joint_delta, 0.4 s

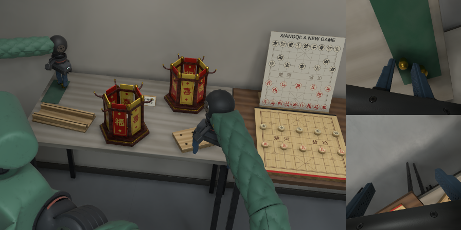R joints 150 79 -121 127 -65 106 -131, 499 -433 299, 0 -1 -100, 0 100 -1, 110. L joints 110 60 -118 89 100 -79 18, 819 517 34, -1 0 -100, 13 99 0, 30. Torso joints 462. Base. Camera -432 -790 1256, 68 37 -63, 51 -86 4

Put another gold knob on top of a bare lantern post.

R501500500500501501500500 L505499489502501509502500 B500500500
